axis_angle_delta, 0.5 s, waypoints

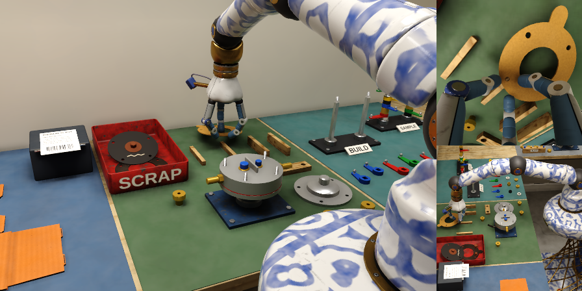R 683 -151 45, 4 -1 -100, 8 -100 1, 28, tips 0 -22 146, 19 12 146, -20 11 145. Base. Camera -65 379 429, 75 -52 -42, -56 -83 3

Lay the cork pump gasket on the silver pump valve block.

position: -5.9 4.6 0.5; rotation: -0.24 -0.54 0.81 7.0; gripper: 2.4; thumb: 0.0 0.2 -0.1; index: -0.3 -0.2 -0.1; middle: 0.2 -0.1 0.0
base: 0.0 0.0 0.0
